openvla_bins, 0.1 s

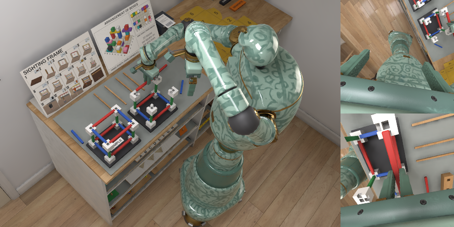R -118 -167 1776, -8 55 83, -73 -60 33, 11. L 66 -121 1217, -8 55 83, -5 -83 55, 110. Base. Camera 1612, 9 -55 -83

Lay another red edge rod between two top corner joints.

128 129 131 128 128 128 1 128 128 128 128 128 128 255 128 128 128
